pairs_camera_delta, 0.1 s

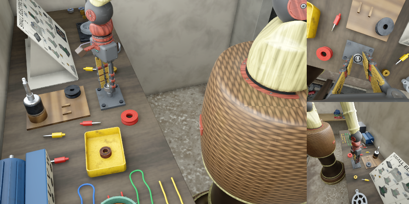R -160 -64 1019, 0 74 67, -63 -53 58, 33. Camera 699, -1 -74 -67

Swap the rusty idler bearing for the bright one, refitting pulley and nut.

position x=+0 y=+3 z=+4 rotation rx=+0.0 ry=-19.8 rz=-18.0 grip=-10
